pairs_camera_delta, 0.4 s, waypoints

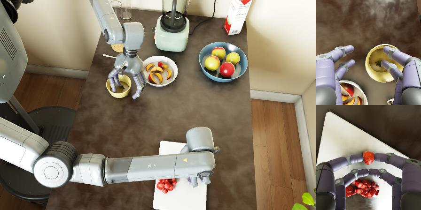R 127 260 1081, -1 55 83, 40 77 -51, 21, tips 21 -20 155, 22 21 155, -22 9 157, -22 -9 157. L -136 -69 1224, -15 75 64, -93 -33 17, 75, tips 22 47 176, 22 -48 176, -22 -48 176, -22 47 176. Camera 1068, 2 -52 -86

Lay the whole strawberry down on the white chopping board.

R: position x=+0 y=+1 z=+1 rotation rx=+0.0 ry=-0.1 rz=+0.1 grip=+31 thumb thumb_x=+0 thumb_y=-14 thumb_z=+1 index index_x=+0 index_y=+15 index_z=+2 middle middle_x=+0 middle_y=+20 middle_z=-1 ring ring_x=+0 ring_y=-21 ring_z=-1 | L: position x=+0 y=+0 z=+0 grip=-1 thumb thumb_x=+0 thumb_y=+0 thumb_z=+0 index index_x=+0 index_y=+0 index_z=+0 middle middle_x=+0 middle_y=+0 middle_z=+0 ring ring_x=+0 ring_y=+0 ring_z=+0
